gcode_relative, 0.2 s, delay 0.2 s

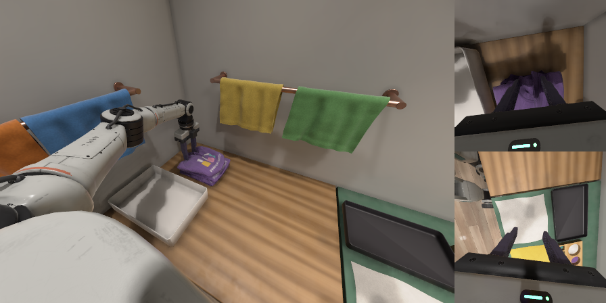R 407 -317 1013, 10 7 -99, 98 -17 9, 69. L 546 573 843, 0 7 -100, 99 14 1, 57. Base. Head 35 38. Camera 141 49 1354, 65 45 -62, 57 -82 0

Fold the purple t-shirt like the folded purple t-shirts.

T2 G91 G1 X0.4 Y0.2 Z0.5 A0.0 B-0.2 C0.0 S57.2
